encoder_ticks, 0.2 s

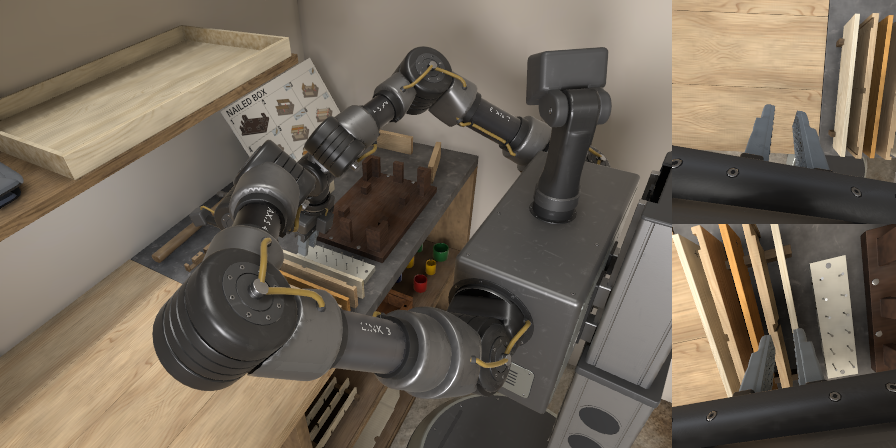R joints 126 -17 -104 79 -73 24 2, 493 118 920, 24 2 -97, 10 -100 1, 21. L joints 156 47 -125 127 -76 24 -23, 445 346 1007, 33 5 -94, -9 -99 -9, 21. Torso joints 536. Base. Camera -72 669 1589, 51 -59 -62, -80 -60 -9
3479,1853,869,2950,1221,2325,2075,21,3821,2582,629,3492,1179,2321,1781,21,536,0,0,2048

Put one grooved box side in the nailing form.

3455,1823,866,2912,1218,2300,2073,21,3824,2648,603,3516,1172,2288,1857,21,536,0,0,2048
